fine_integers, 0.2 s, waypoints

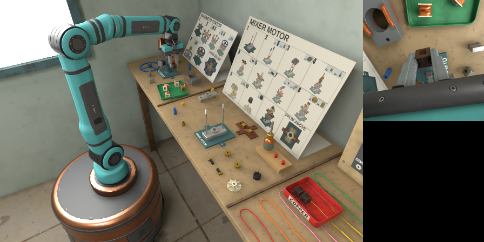R 409 421 107, 0 0 -100, -90 -44 0, 25. Camera 545 -952 802, -7 78 -63, 100 3 -7
40890,42127,10741,-26696,16553,32,2512

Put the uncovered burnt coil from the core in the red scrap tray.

46039,30981,16789,-26720,16435,22,0
